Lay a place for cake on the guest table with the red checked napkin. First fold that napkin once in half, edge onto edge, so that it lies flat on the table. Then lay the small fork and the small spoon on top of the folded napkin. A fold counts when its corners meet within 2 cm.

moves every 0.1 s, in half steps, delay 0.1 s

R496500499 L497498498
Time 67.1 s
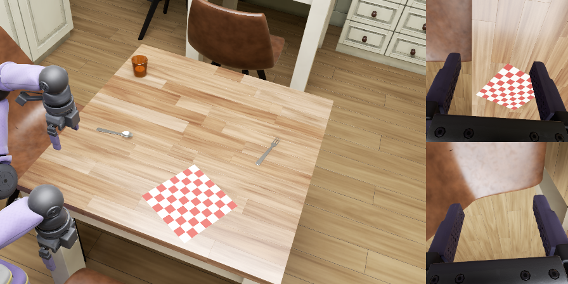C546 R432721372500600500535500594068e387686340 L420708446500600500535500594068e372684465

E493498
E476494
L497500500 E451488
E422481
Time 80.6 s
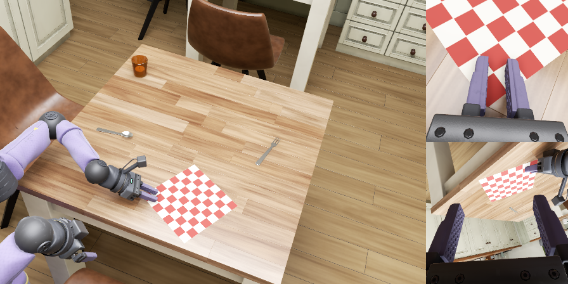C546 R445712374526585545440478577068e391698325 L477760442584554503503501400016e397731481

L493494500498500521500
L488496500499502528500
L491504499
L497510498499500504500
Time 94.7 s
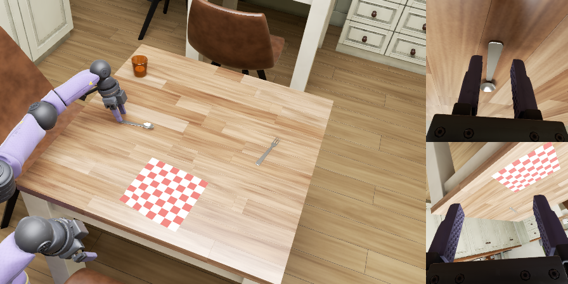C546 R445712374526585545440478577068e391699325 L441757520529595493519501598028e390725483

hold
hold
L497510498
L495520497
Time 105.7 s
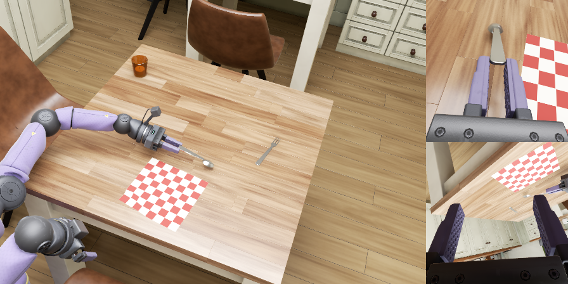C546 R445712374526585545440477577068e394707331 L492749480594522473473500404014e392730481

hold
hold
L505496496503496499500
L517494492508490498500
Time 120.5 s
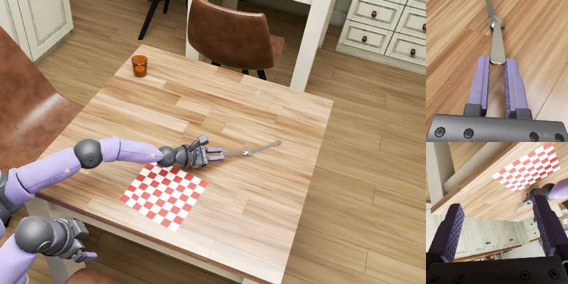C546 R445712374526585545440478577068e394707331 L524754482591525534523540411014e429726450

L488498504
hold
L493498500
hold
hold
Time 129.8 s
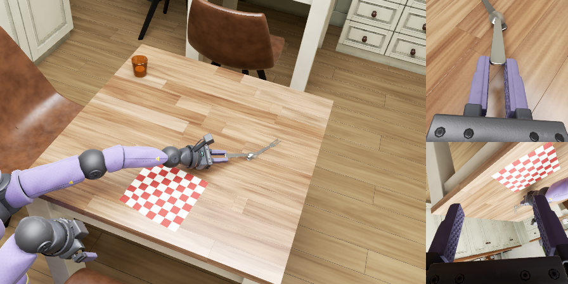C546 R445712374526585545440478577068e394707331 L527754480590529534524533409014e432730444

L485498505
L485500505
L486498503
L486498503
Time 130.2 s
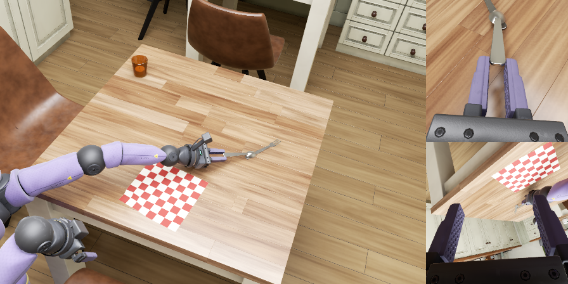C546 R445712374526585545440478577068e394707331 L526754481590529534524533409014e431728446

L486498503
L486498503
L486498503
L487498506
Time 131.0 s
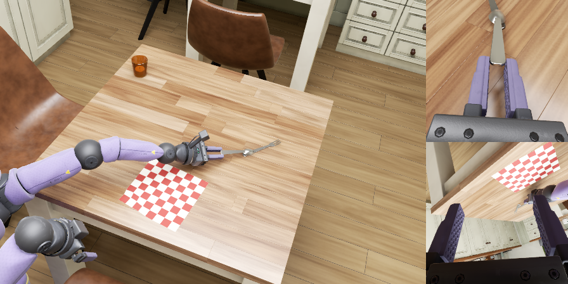C546 R445712374526585545440478577068e394707331 L524754483590529534524533409014e429726450

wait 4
L492500497
hold
hold
L491498499
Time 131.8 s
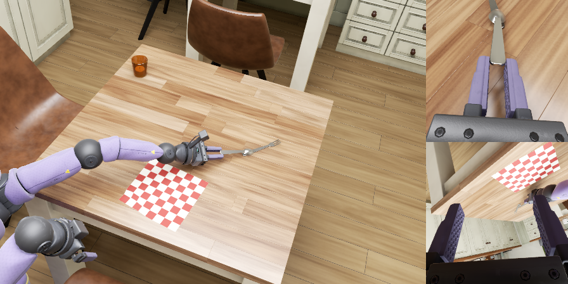C546 R445712374526585545440478577068e394707331 L524754483590529534524533409014e429726450

hold
hold
L492492497
L492488497
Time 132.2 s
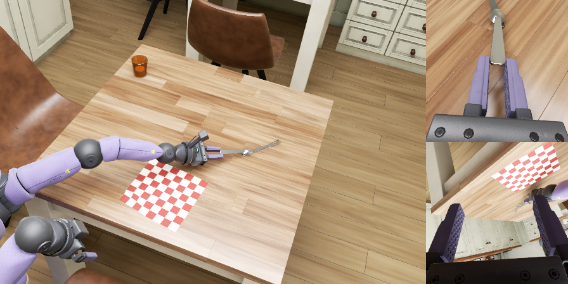C546 R445712374526585545440478577068e394707331 L524755483590529534524533409014e429726450

L492482497
L491480499501500498500
L492486497
L494492498
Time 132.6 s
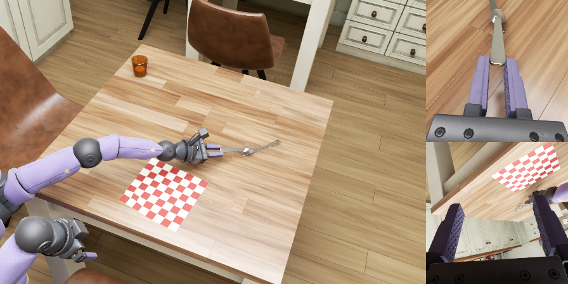C546 R445712374526585545440478577068e394707331 L524752483590529534524533409014e428724450

L494496498
hold
hold
R496506499 L491494499
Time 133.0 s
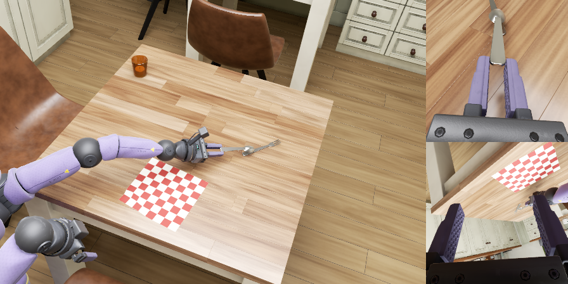C546 R445712374526585545440478577068e394707331 L524751483590529534524533409014e428724449

R497516498e514526504 Le504512493
R499526497e519540508 Le507518490
R498532499e518542505 Le508520488
R496530499e514540500 L494496498e506518487
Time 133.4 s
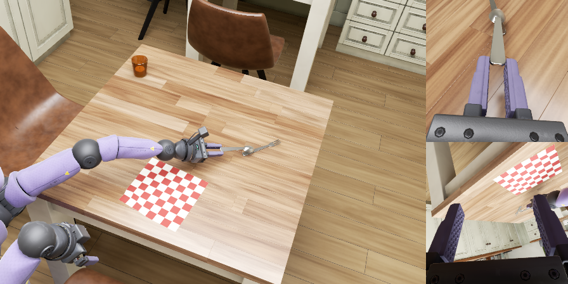C546 R445716374526585545440477577068e396712331 L524751483590529534524533409014e428725449

R494528498500500500500e514538500 Le509520487
R494522498e513532502 L494498498e508520488
R493514500e509522504 L494500498e508518491
Re506510506
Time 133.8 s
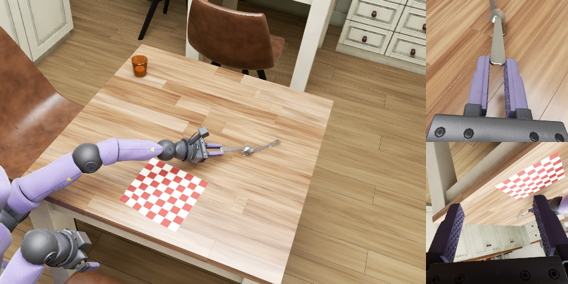C546 R445722374526585545440477577068e398719330 L524751483590529534524533409014e428727447

hold
hold
hold
hold
R496500499 L497500498
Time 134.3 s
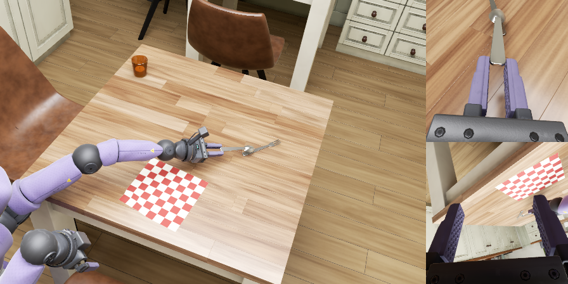C546 R445722374526585545440477577068e399720330 L524751483590529534524533409014e429727447

L502502497
L508506498502496501500
L511510495
L507510493503498499500
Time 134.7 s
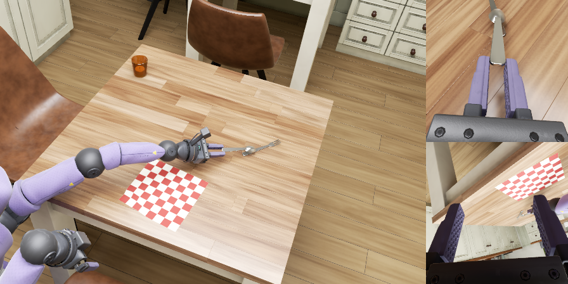C546 R445722374526585545440477577068e399720330 L526752484589529535525533409014e431731445

L501508496
L495506497
L492504497
L491502499
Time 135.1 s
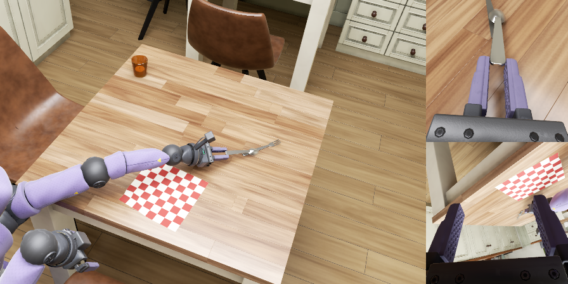C546 R445722374526585545440477577068e398720330 L528754483589529536526534410014e434736443

L491502499
hold
hold
L491498496
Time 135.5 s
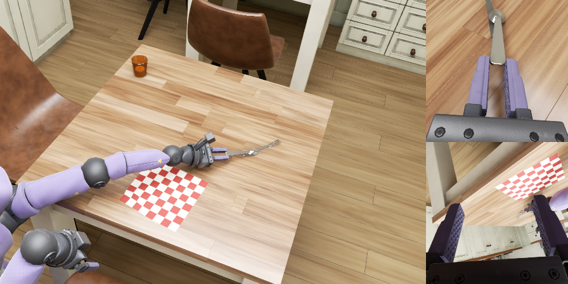C546 R445722374526585545440477577068e399720330 L528755483589529536526534410014e434737443

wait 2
L493498503
L496498502
hold
L491500499
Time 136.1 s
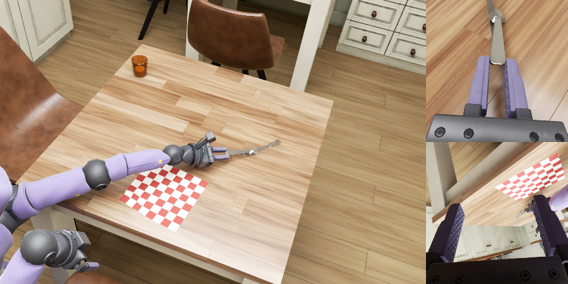C546 R445722374526585545440477577068e399720330 L529755484589529536526534410014e435739443

L488498500
L487498501
L486498500
L484498502
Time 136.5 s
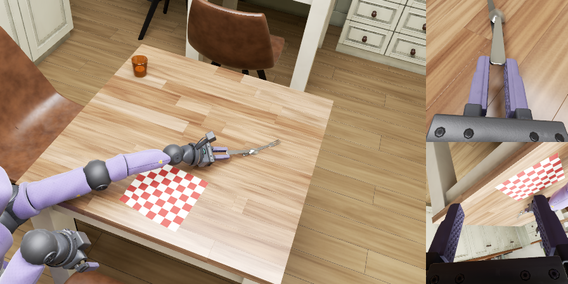C546 R445722374526585545440477577068e399720330 L529755484589529536526534410014e435740444

L485498505
L485500505
L486500503
L486498503
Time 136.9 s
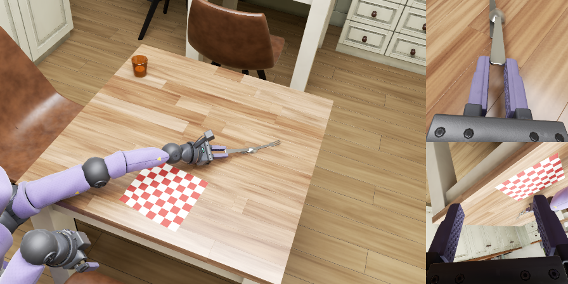C546 R445722374526585545440477577068e399720330 L528755485589529536526534410014e434738445

L486498503
L485498505
L487498506
L487498506
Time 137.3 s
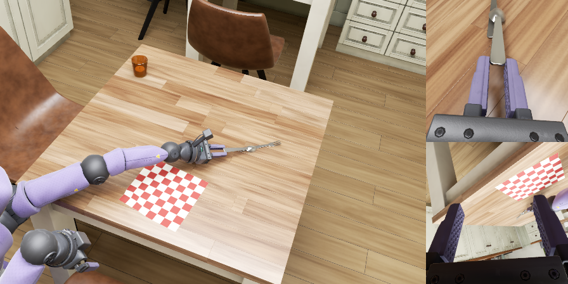C546 R445722374526585545440477577068e399720330 L527755487589529536526534410014e433736446

L488500504
L488500504
L489498502
L488498500
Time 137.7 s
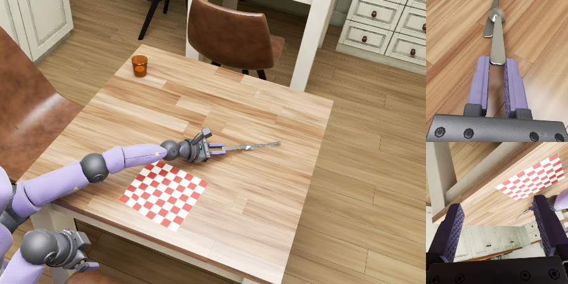C546 R445722374526585545440477577068e399720330 L526755488589529536526534410014e432737447

hold
L491498499
hold
hold
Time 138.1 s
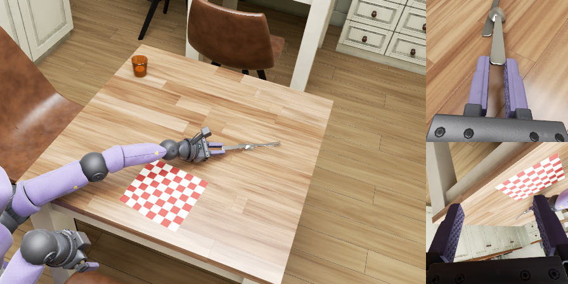C546 R445722374526585545440477577068e399720330 L526755489589529536526534410014e432736448

hold
hold
L491498496
L489498495
hold
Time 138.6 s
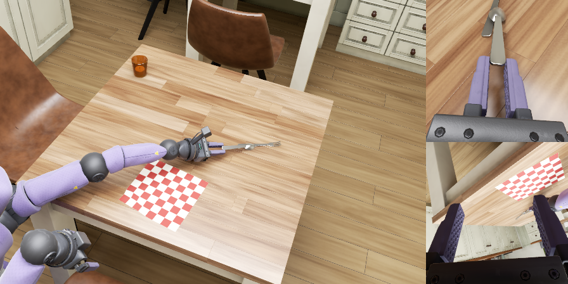C546 R445722374526585545440477577068e399720330 L526755489589529536526534410014e432736447

hold
hold
L492496497
L492492497498498499500
L492488497487494494500
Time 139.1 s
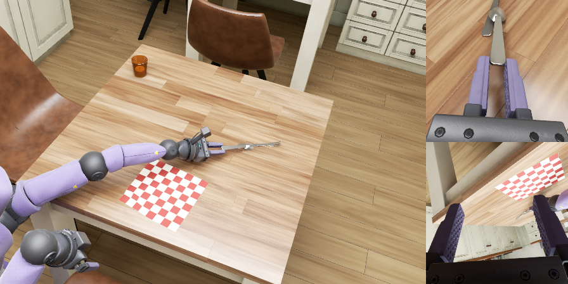C546 R445722374526585545440477577068e399720330 L525755489589529536526534410014e432736448

L491488496473490490500
L489492498467488488500
L491496499468488486500
L491498499470488487500
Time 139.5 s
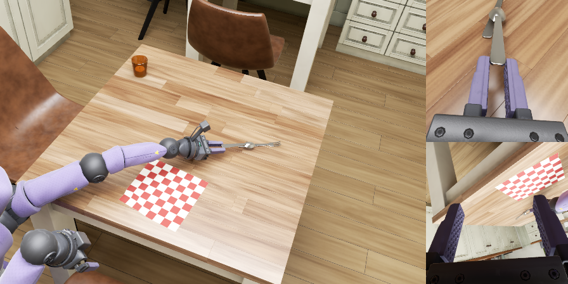C546 R445722374526585545440477577068e399720330 L525753489588530537533517407014e432735446

L489496498470488487500
L491496496468486486500
L491496499467486488500
L491500499467488488500
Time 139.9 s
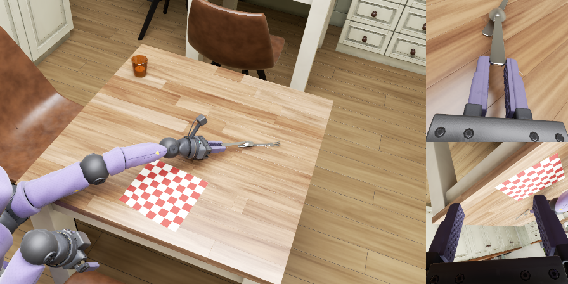C546 R445722374526585545440477577068e399720330 L525753489587530538543491410014e433736445

L491504496472488489500
L489504498484492492500
L491504499
L491504499498500499500
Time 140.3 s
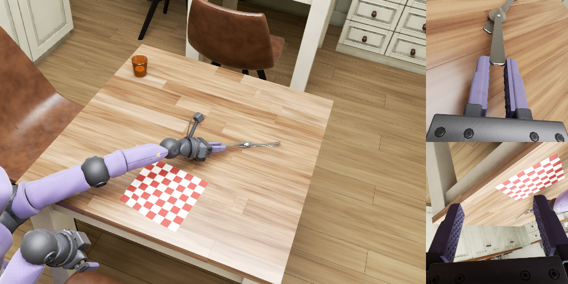C546 R445722374526585545440477577068e399720330 L525754489587531539548470418014e434737444

L491504496
L491500492
L492498490
L491498492
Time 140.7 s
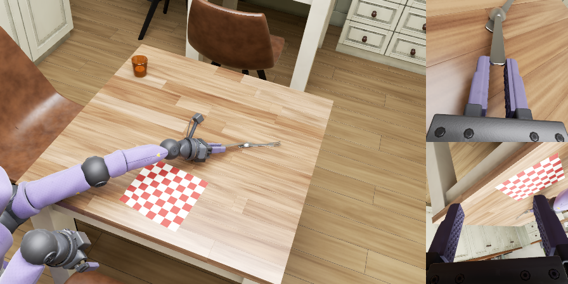C546 R445722374526585545440477577068e399720330 L525755489587531539548469418014e434737444

L488498492
L489498491502502501500
L491500492
L491500492
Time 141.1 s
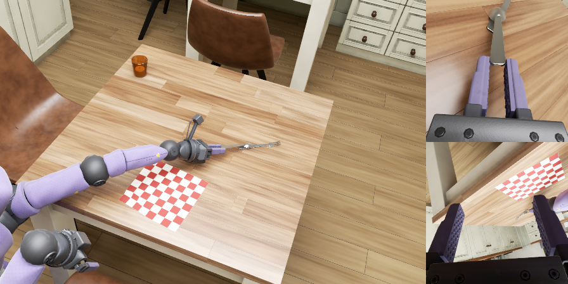C546 R445722374526585545440477577068e399720330 L525755488587531539548470417014e433735443

L489498491502502501500
L489498491
L493500493503502499500
L493500493506504502500
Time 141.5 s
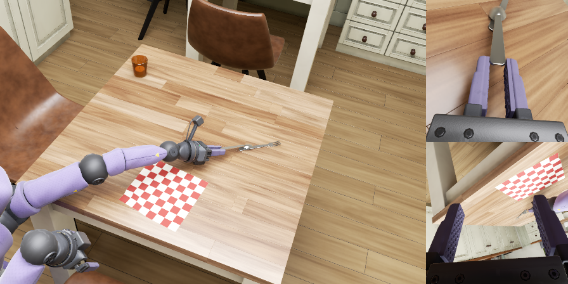C546 R445722374526585545440477577068e399720330 L525755487587532538547471417014e433733443

L492500495508504503500
L492498495
L493498493500502500500
L492498490
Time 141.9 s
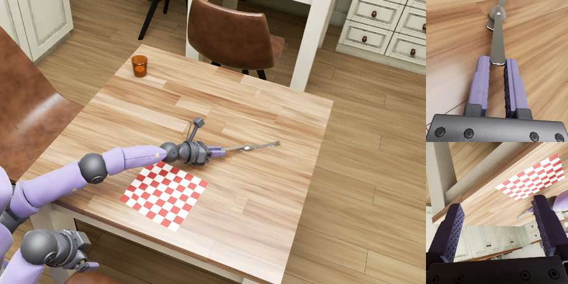C546 R445722374526585545440477577068e399720330 L525755486587531538546475415014e432733444

L492500490
L494500491
L494500491500502500500
L493498493
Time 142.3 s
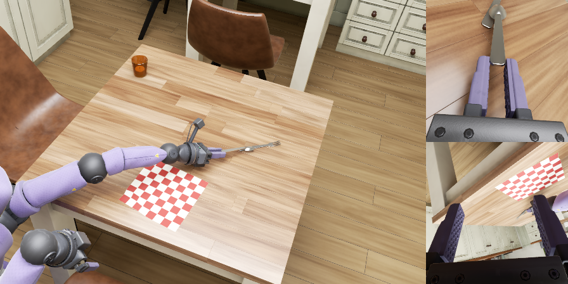C546 R445722374526585545440477577068e399720330 L525755484588531537545475414014e432732443

L492498495
hold
hold
hold
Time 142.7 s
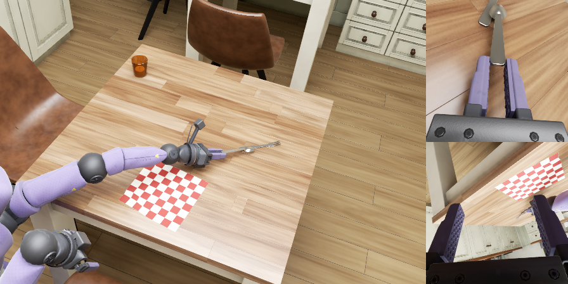C546 R445722374526585545440477577068e399720330 L526755483588531536544475414014e432732443

L492494497
L492488497
L492490497
L491494499
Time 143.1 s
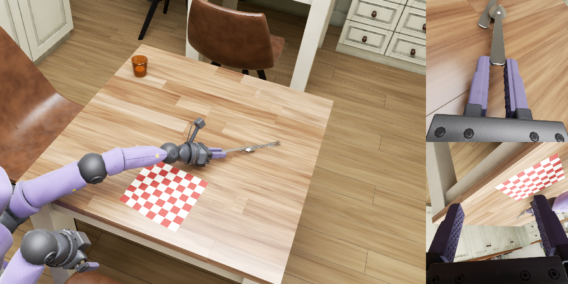C546 R445722374526585545440477577068e399720330 L526754483588531536544475414014e432732443

L491498499
L492502497
L492502497
hold
hold
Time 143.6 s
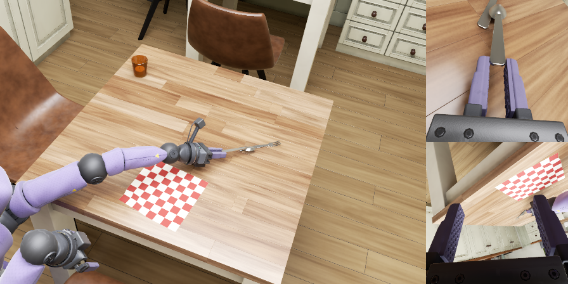C546 R445722374526585545440477577068e399720330 L526754483588531536544475414014e432732443

R494498498503504502500 L489492498
R491496496507510504500 L486486496
R488492492510516507500 L481476492
R488488490515522510495 L472464489500502500500
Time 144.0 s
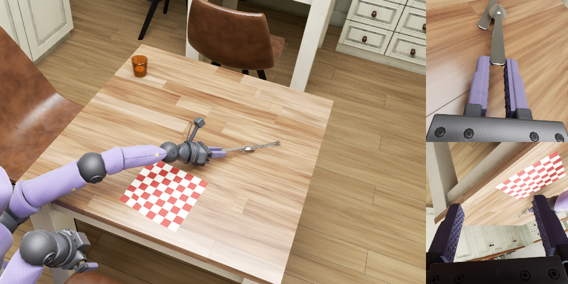C546 R444722374526585546443475578068e398721329 L525753483588531536544475414014e432730443

R489484491516526513500 L454454475494512501500
R493484493516526513496 L443448456490524501500
R494484494517524511500 L436450441488532500500
R498484492517524511500 L436456434488534500500
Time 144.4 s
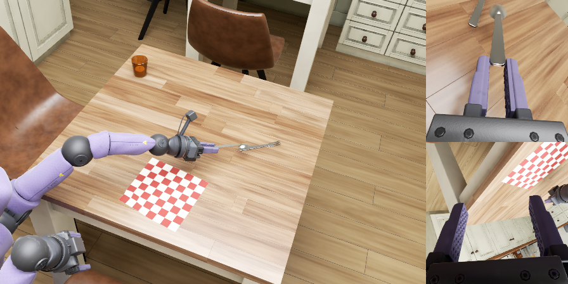C546 R443719372528582551461461584060e397720327 L517744478591533527537472411014e421717447

R501482491516526513500 L436462429487534501500
R504482493516526513496 L437466428487532501500
R506484494516526513500 L437466428487532501500
R506484494517524511497 L437466428487534501500
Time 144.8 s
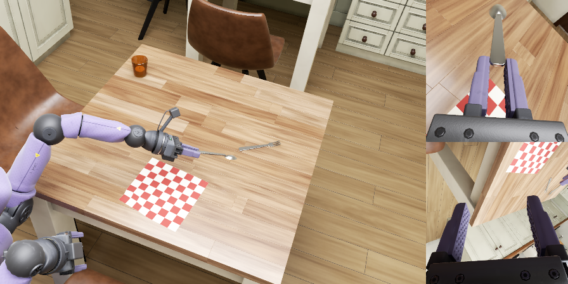C546 R444715370530578555482448584056e396719326 L504735463594534501514463408014e404707454

R508484496517524511500 L437468425487534501500
R509484497516526513500 L437470425487532501500e457496515
R509484497516526513500 L438470423487532501500e461504520
R511486498515526510495 L438470423487532501500e467510521
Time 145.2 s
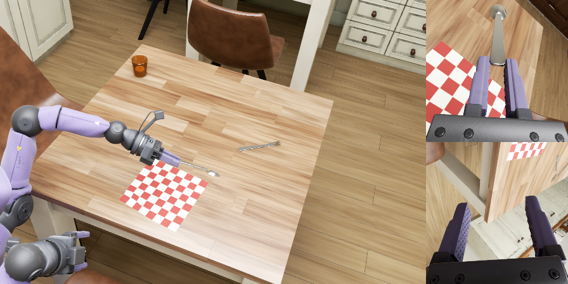C546 R446711369533574558503437578053e396718327 L490728447591533475492455411014e390704457

R511488498515526510500 L438472423489534502500e473514523
R513488499517526511500 L438472423487534501500e479518525
R513488499517524511500 L439472422487532501500e488520526
R513490499516524513495 L440472420487532501500e497524527
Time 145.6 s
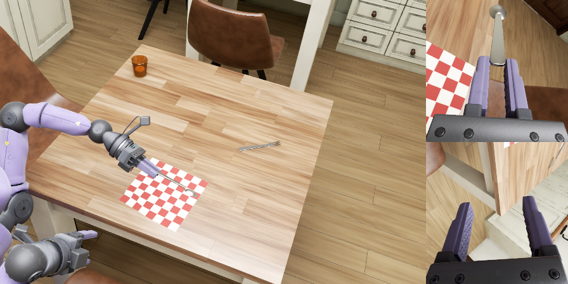C546 R449708369539570560524430567048e395717329 L477722430582530451472447420014e382707462

R513492502516526513500 L438474419487534501500e504526527
R514492504517526511500 L438474419487534501500e511520519
R514494504517524511500 L440474420486532503500
R514498504517526511495 L444476418486532503500
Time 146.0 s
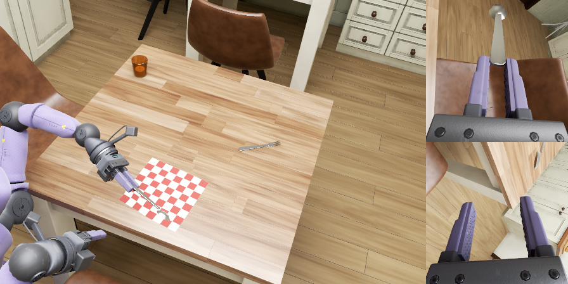C546 R453707370544567560542426552043e395716331 L464717413567525431454441434014e380711466

R513502506516526513500 L448478416487534501500
R512504508514524512500 L454480417487532501500
R507504507512518508500 L469484434490524501500
R502504504508512505500 L484490456492516502500
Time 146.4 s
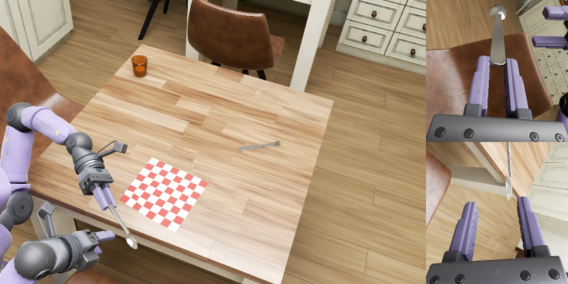C546 R457707371549564559558425533038e396716332 L453712394549519415441435452014e384712467

L494494477494510501500
R496500499500502500497
R496500499
hold
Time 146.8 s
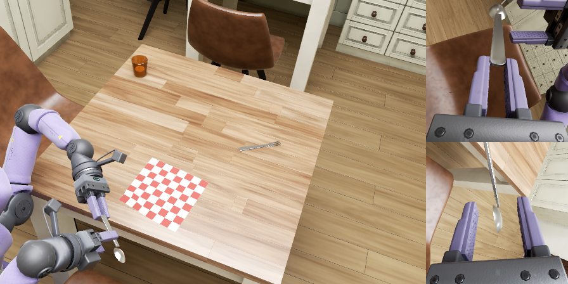C546 R458707372551564558562426527038e396717331 L452711388541516410438433459014e389713467

hold
hold
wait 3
L499500502
hold
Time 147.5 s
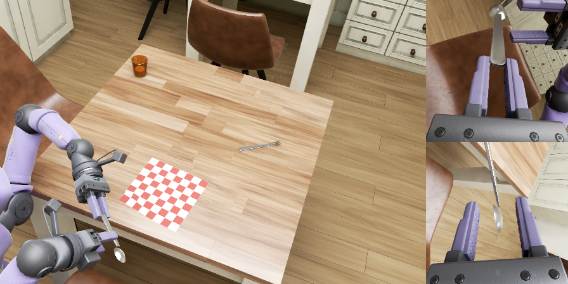C546 R458707372551564558561426527035e396717331 L452711389542516410438433459014e389713467

hold
hold
R499504502501500498495
R501508506501498498489
R505512511498498499500 L498498499
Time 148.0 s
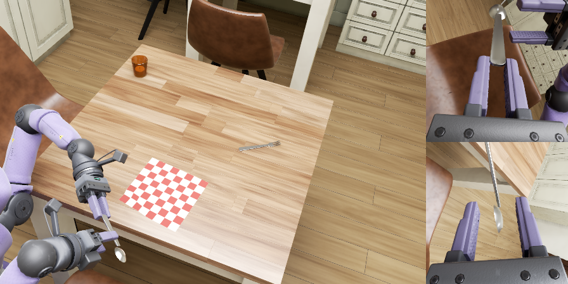C546 R459708372551563559561426527035e396717331 L452711389542516410438433459014e389713467

R507516514497498498489
R509518515498498496500
R510518514499498497496
R507514512498498499500
